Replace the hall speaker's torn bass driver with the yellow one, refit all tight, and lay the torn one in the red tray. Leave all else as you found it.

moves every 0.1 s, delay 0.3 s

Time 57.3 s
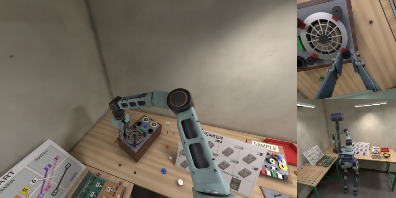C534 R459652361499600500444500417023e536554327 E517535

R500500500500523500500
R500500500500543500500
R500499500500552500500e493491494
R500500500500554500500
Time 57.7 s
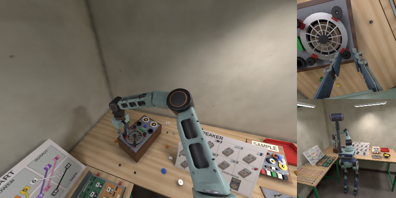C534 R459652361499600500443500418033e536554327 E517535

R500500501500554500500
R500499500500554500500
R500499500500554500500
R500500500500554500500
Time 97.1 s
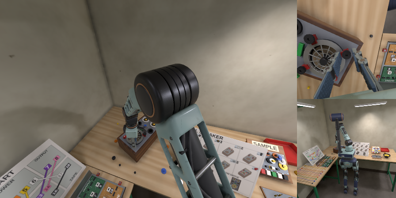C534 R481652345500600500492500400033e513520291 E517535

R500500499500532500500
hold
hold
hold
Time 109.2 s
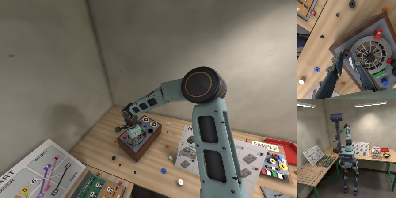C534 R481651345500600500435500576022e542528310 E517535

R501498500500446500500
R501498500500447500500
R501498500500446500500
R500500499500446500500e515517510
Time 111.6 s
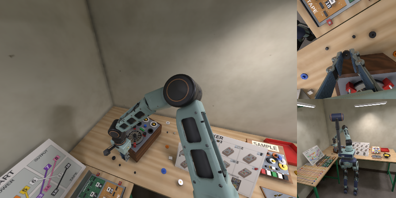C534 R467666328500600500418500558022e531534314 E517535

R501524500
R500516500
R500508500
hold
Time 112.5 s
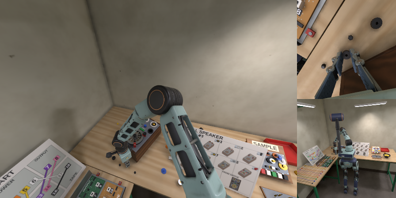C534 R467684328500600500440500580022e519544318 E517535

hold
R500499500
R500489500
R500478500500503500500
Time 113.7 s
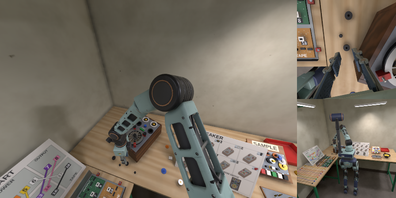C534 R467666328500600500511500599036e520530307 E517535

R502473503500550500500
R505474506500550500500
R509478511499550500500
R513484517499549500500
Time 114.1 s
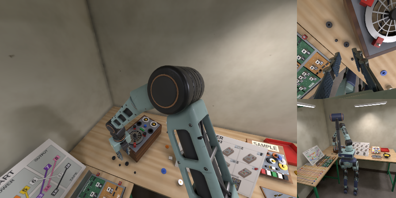C534 R467654328500600500577500564036e519522297 E517535

R516491520500550500500
R518496521500550500500
R518498521500550500500
R518500522500549500500e499502504
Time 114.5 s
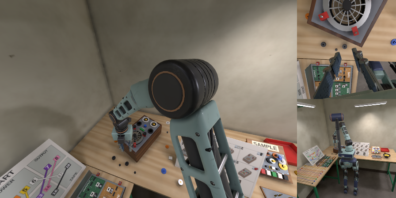C534 R472645334500600500600500493036e520517290 E517535

R518501522500549500500
R518500522500550500500
R518500521500550500500
R517500522501550500500
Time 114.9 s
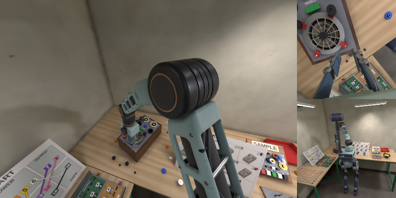C534 R479645342500600500574500433036e519517290 E517535

R518500522500550500500
R518500522500550500500
R519500522500551499500
R517500521500550499500
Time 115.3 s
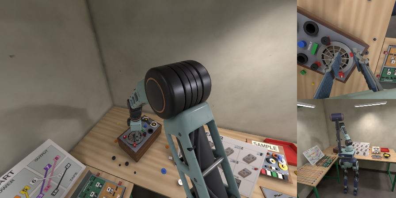C534 R487645353499600500499500400036e517519291 E517535

R516502520501547500500
R515503518501543500500
R509502510500526500500
R503500503500509500500
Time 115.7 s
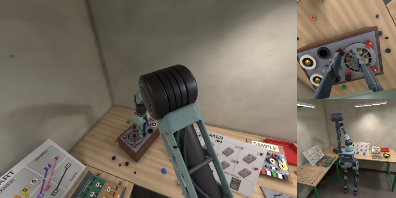C534 R495645362500600499430500428036e514522294 E517535

hold
R500500500
R500502500
R499508500
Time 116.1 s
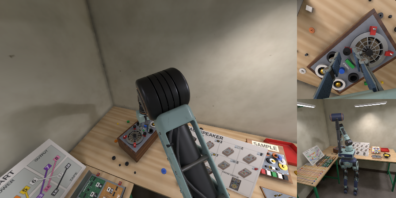C534 R498645366500600500411499454036e512524296 E517535

R498514501
R499516501
R500514500
hold
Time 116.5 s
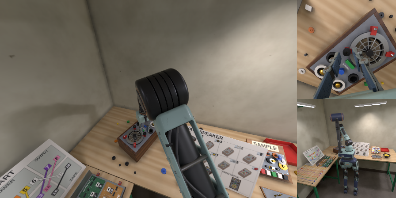C534 R498648366500600500411500454036e511525297 E517535

R500502500
R500500500
hold
R500500500500500500477
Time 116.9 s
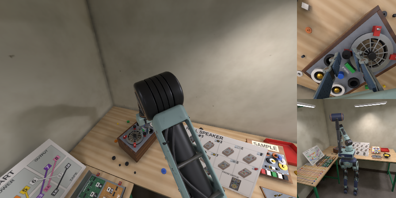C534 R498652366500600500411500454036e510527299 E517535

hold
hold
hold
hold
hold
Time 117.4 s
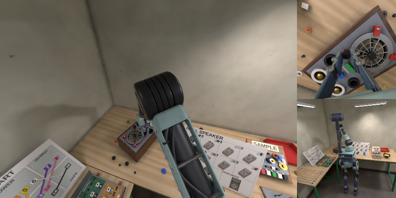C534 R498652366500600500411500454024e510527299 E517535

R500500500500496500500
R500500500500478500500
R500500500500457500500
R500500500500447500500
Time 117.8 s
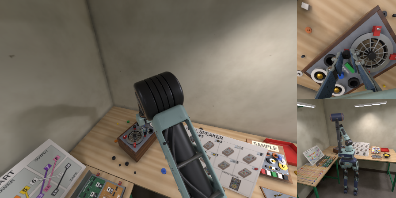C534 R498652366500600500411500453023e510527299 E517535

R500500500500446500500
R500500500500446500500
R500500500501445500500
R500500500501446500500e519499506
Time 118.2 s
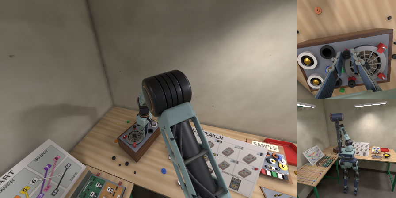C534 R498652366500600500447500415023e515527301 E517535

R500500500501446500500
R500500500500446500500
R500500500500447500500
R500500500500447500500
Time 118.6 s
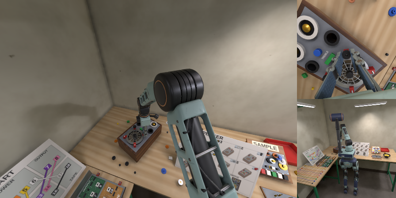C534 R498652366500600500525500403023e522526303 E517535

R500500500500446500500
R500500500500446500500
R500500500500446500500
R500500500500446500500
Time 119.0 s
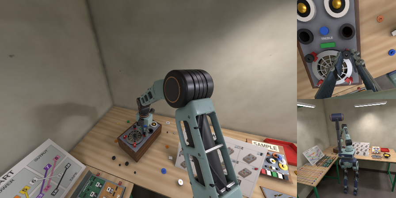C534 R497652366500600500592500461023e529526306 E517535

R500500500500446500500
R500500500500447500500
R500501500500447500500e518506509
R500501500500447500500
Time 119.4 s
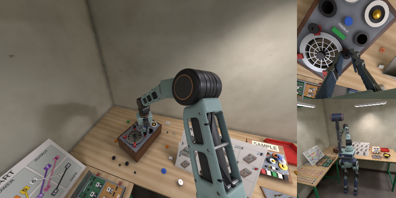C534 R497652366500600500591500541023e536527309 E517535

R500501500500446500500
R500501499500446500500
R500501499500446500500
R500501499501446500500
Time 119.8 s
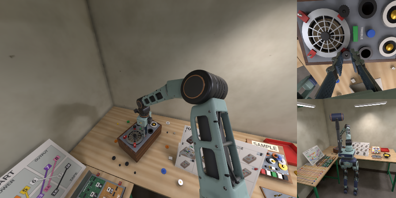C534 R497652366499600500534500594023e543530312 E517535

R500501499501446500500
R500501499500446500500e517512508
R500501499500446500500
R500501499500447500500
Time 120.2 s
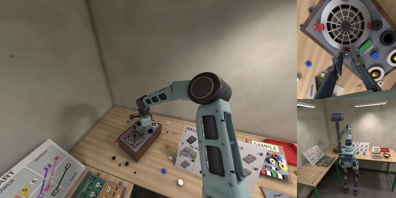C534 R497652366500600500464500593023e550534315 E517535

R500501499500446500500
R500501499500446500500
R500501499500446500500e515516507
R500501499499446500500
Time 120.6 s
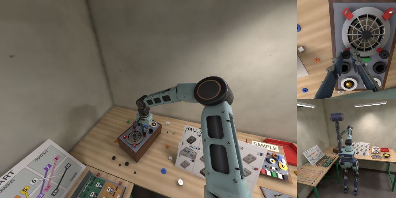C534 R497652366500600500408500538023e557538318 E517535

R500501499499450500500
R500501499500468500500
R500501499500489500500
hold
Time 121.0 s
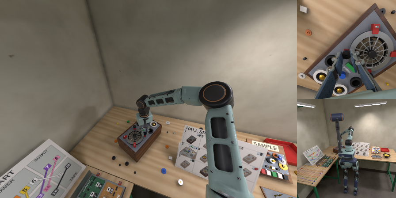C534 R497652366500600500413500450023e563544321 E517535

hold
R500501499500500500510
hold
hold
hold
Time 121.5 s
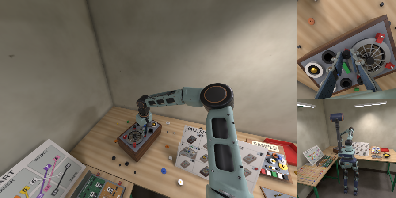C534 R497652366500600500424500435023e565546321 E517535

R500500500500513500500
R500500500500534500500
R499500500500549500500
R499500500500554500500e488488495
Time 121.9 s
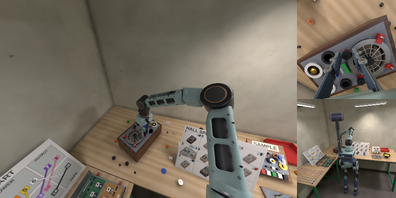C534 R497652366500600500424500435033e565546321 E517535

R500500501500554500500
R501499500500554500500
R500499500500554500500
R499500500500554500500
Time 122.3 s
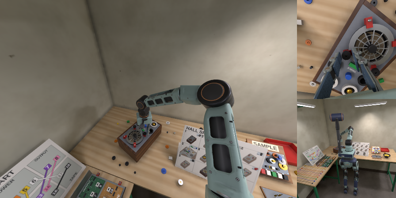C534 R497652366500600500402500483033e560542320 E517535

R500500501500554500500
R500500500500554500500
R500499500500554500500
R500499500500553500500
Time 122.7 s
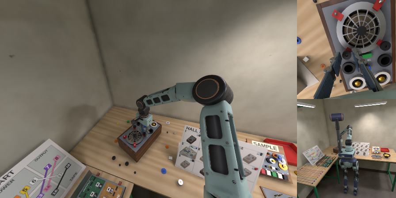C534 R497652366500600500426500567033e554536317 E517535

R500500500500554500500
R500500500500554500500e487494494
R500500500500554500500
R500500500500554500500
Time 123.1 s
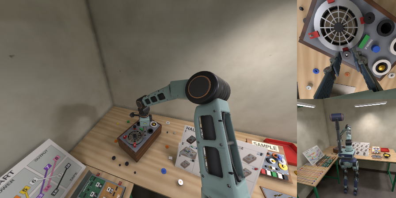C534 R497652366500600500498500600033e547532313 E517535

R500500500500554500500
R500500500500553500500
R500500500500553500500
R500500500500553500500
